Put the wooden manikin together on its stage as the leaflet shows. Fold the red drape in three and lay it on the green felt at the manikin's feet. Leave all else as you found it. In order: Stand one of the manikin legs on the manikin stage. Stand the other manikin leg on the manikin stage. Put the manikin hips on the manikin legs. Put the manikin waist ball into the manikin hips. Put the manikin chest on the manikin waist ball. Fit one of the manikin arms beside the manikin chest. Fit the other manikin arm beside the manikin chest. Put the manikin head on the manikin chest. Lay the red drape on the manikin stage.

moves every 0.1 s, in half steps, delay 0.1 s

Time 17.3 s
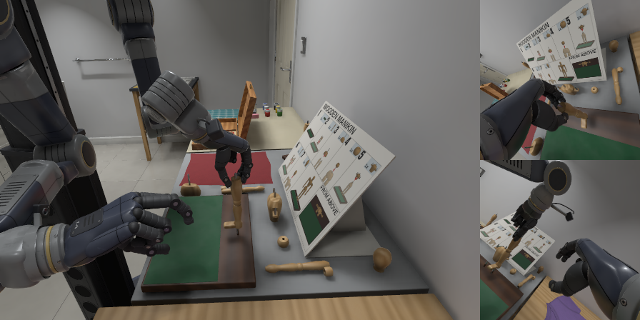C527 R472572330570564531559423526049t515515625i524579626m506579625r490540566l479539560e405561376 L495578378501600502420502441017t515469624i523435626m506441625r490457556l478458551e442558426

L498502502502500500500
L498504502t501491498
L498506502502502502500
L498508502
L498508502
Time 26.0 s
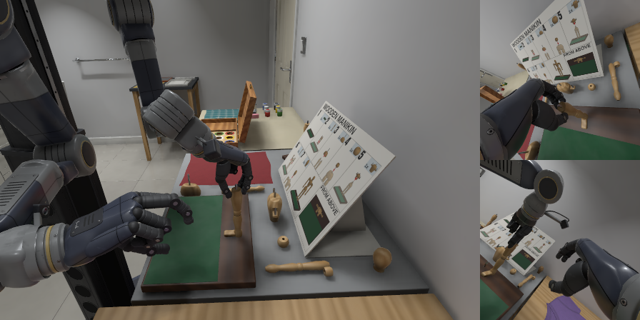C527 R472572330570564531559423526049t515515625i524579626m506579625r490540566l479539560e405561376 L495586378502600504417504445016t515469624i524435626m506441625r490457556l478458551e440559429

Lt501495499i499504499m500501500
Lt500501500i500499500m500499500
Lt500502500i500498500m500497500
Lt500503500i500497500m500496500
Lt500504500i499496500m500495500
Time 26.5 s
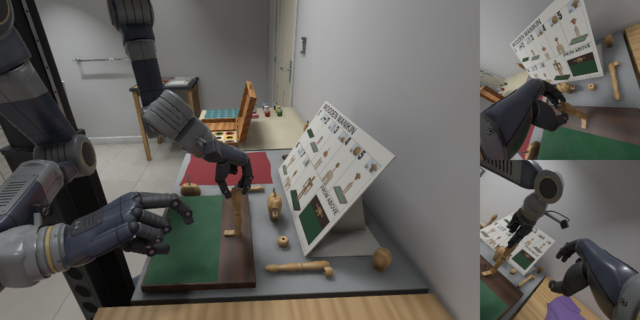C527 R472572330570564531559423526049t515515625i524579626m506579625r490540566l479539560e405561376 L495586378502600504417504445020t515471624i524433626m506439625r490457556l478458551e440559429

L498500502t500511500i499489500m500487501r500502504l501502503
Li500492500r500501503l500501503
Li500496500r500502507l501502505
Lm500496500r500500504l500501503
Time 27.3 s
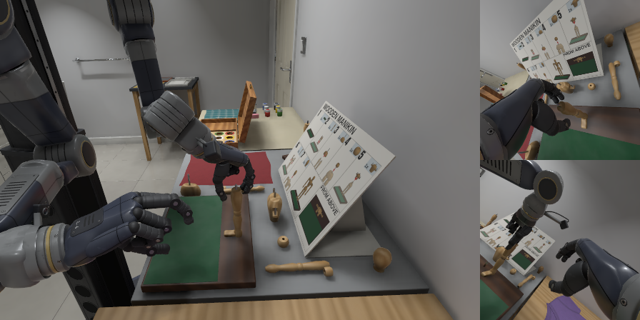C527 R472572330570564531559423526049t515515625i524579626m506579625r490540566l479539560e405561376 L494586378502600504417504445043t514482624i523425626m506424625r490459564l478460557e440559429

L498474502r500500502l500500502
L500454502r500501501
L502438506500504500500r500501501
L512434521500514500500l501501501
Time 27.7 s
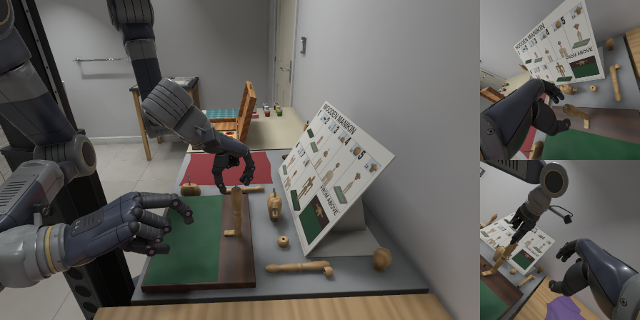C527 R472572330570564531559423526049t515515625i524579626m506579625r490540566l479539560e405561376 L495577378502600504416504446043t514482624i523425626m506424625r490460566l478460559e442558427

L521436540498526500500
L531444560498534500500
L540454573500540500500
L545464581500542500500
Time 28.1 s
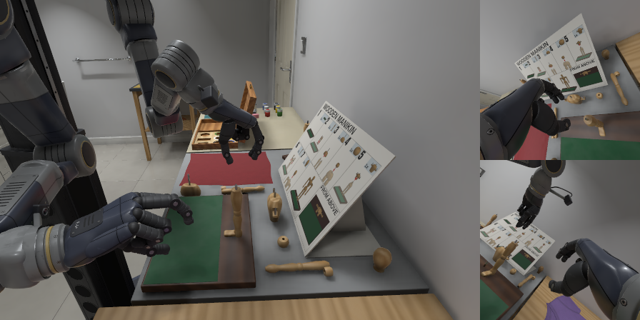C527 R472572330570564531559423526049t515515625i524579626m506579625r490540566l479539560e405561376 L502565389502600503405503467043t514482624i523425626m506424625r490460566l479461560e443560434

L545470582500542500500
L547476582500542500500
L547480584500542500500
L547486584500542500500
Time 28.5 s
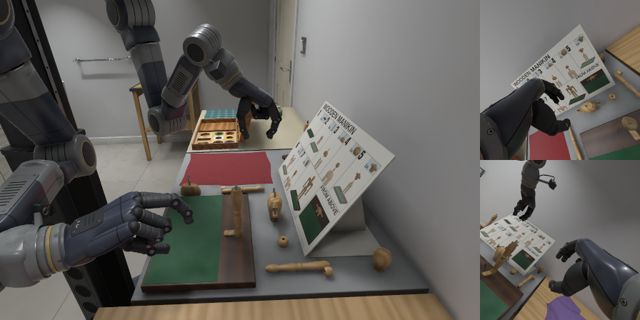C527 R472572330570564531559423526049t515515625i524579626m506579625r490540566l479539560e405561376 L512559407502600501400502499043t514482624i523425626m506424625r490460566l479461560e442562443

L549488584500542500500
L549490586500542500500
L549492586500542500500
L549496586500542502500
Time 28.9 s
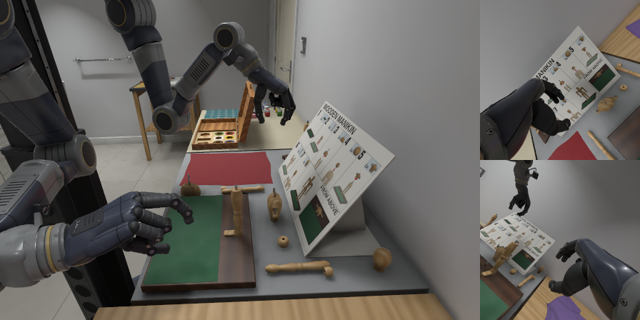C527 R472572330570564531559423526049t515515625i524579626m506579625r490540566l479539560e405561376 L523557426502600501405501530043t514482624i523425626m506424625r490460566l479461560e447562447

L549498586500542502500
L549502584500542500500
L547504584500542500500
L547506584500536500500
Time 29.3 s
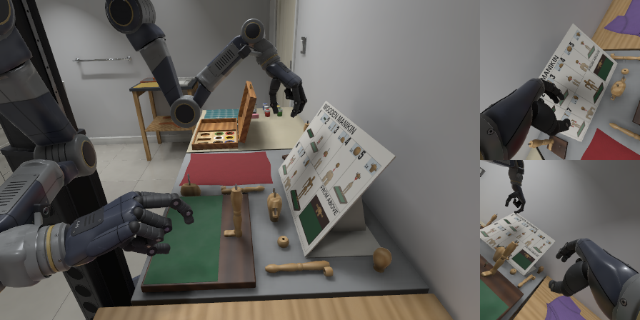C527 R472572330570564531559423526049t515515625i524579626m506579625r490540566l479539560e405561377 L535558445500600500419500559043t514482624i523425626m506424625r490460566l479461560e459557451

L549508584500526500500
L549512584500516500500
L547516584500508498500
L547520582e539468531
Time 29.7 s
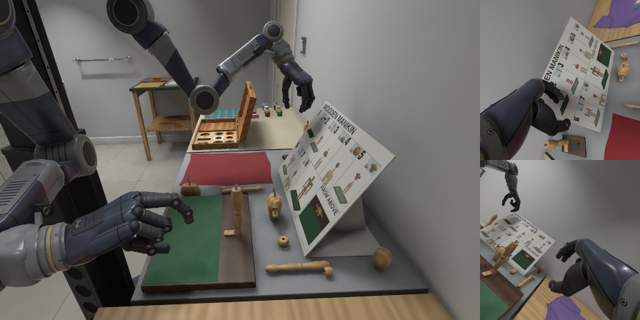C527 R472572330570564531559423526049t515515625i524579626m506579625r490540566l479539560e405561377 L546561463500600499428500570043t514482624i523425626m506424625r490460566l479461560e470550460

L547522580
L545528579502500500500
L543536577
L540544571
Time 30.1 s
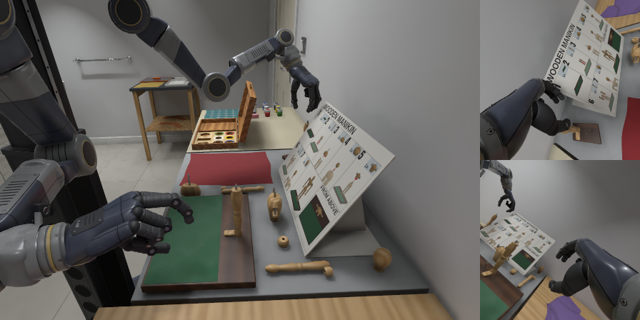C527 R472572330570564531559423526049t515515625i524579626m506579625r490540566l479539560e405561377 L556568481499600499429500570043t514482624i523425626m506424625r490460566l479461560e478542468

L535546561
L524536542
L514524523
L505512508
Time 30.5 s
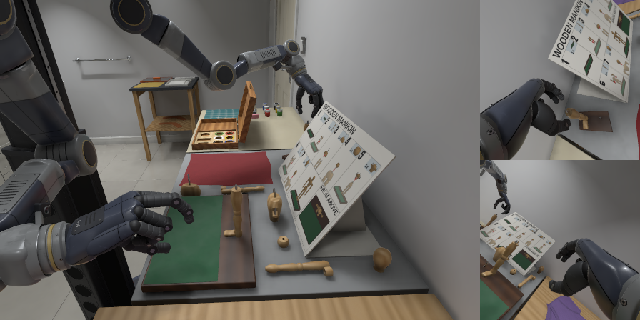C527 R472572330570564531559423526049t515515625i524579626m506579625r490540566l479539560e405561377 L562576491499600499429500570043t514482624i523425626m506424625r490460566l479461560e481536475

hold
L496498498
hold
hold
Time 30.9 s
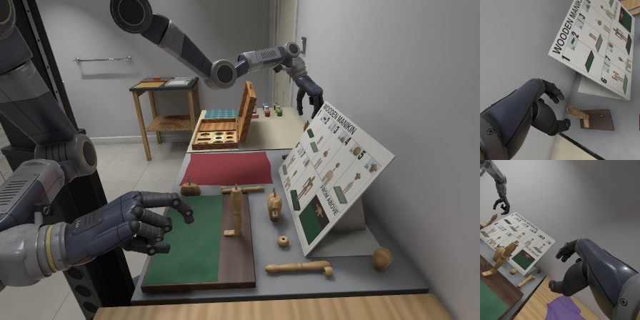C527 R472572330570564531559423526049t515515625i524579626m506579625r490540566l479539560e405561377 L562576492500600500428500570043t514482624i523425626m506424625r490460566l479461560e481536475

hold
L498498496
hold
L498498496
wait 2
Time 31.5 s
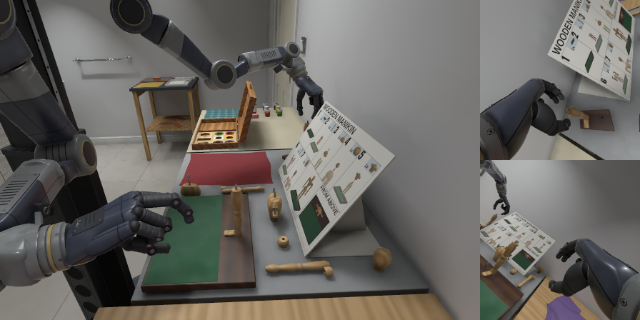C527 R472572330570564531559423526049t515515625i524579626m506579625r490540566l479539560e405561377 L562577491500600500428500570043t514482624i523425626m506424625r490460566l479461560e481536474

hold
L498510498
L498524498
L498536498
L498540498
